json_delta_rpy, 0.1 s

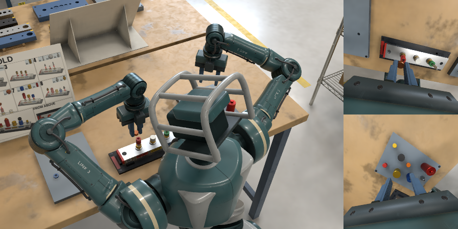R 341 -341 146, 0 0 -100, -83 -55 0, 48. L 315 24 131, 1 0 -100, -19 -98 0, 17. Base. Camera -429 535 1138, 52 -47 -72, -64 -76 3

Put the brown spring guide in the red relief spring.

{"left": {"position": {"x": -1.2, "y": -2.0, "z": -3.5}, "grip": 0.00}}
